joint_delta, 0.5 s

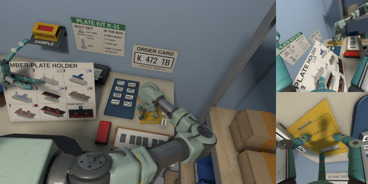R joints 55 65 -67 107 82 -93 38, 503 -419 26, 31 -16 -94, 82 55 17, 72, tips 0 -44 146, 38 22 147, -38 22 147. L joints 34 39 -14 131 -109 64 -112, 448 77 322, 35 -93 -11, -92 -36 13, 142, tips 0 109 127, 94 -55 130, -94 -55 130. Torso joints 372. Base. Camera -58 -282 800, 66 -7 -75, 0 -100 9

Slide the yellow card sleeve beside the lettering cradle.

R505485482532509431667504t500496500i503499500m500500500 L501500499499500500500500t500501499i501499498m499499498 B500500500
